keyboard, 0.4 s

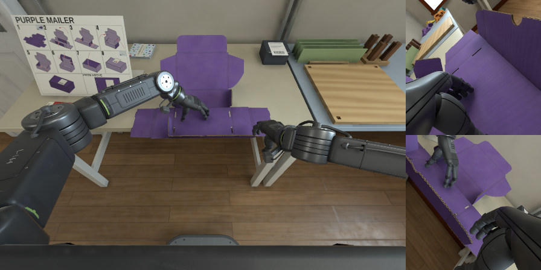R 179 469 298, -3 99 12, -25 -12 96, 51, tips 13 8 105, 18 71 105, 3 71 105, -11 71 102, -23 73 92. L -35 541 452, 1 100 1, -100 1 -9, 81, tips 12 7 104, 17 -87 105, 3 -88 104, -10 -90 102, -24 -88 86. Base. Head 0 55. Camera 1374, 0 82 57, 100 0 0

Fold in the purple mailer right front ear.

R> f41 w11 i4 q2 j1 L> thumb 0 2 -1 index 0 -1 0
